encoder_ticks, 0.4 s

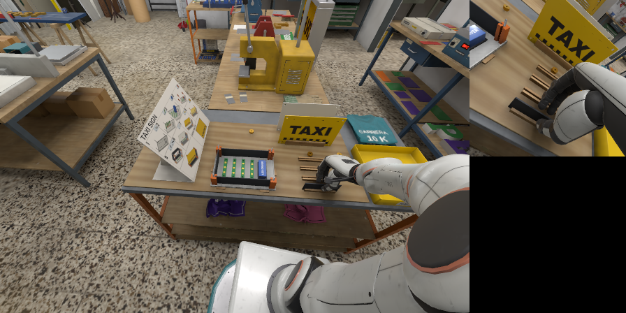R joints 29 -7 143 51 28 -93, 461 -111 67, -1 0 -100, 99 12 -1, 18, tips 21 47 176, 34 86 178, 9 86 178, -14 57 94, -30 55 85. Torso joints 507. Base. Head 11 51. Camera 15 171 708, 62 13 -78, 20 -98 0
2374,1965,3672,2630,2368,991,18,21,47,176,34,86,178,9,86,178,-14,57,94,-30,55,85,507,0,0,2048,2178,2626

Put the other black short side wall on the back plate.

2374,1974,3677,2658,2359,965,18,21,47,176,34,86,178,9,86,178,-14,57,93,-30,55,84,507,0,0,2048,2178,2626
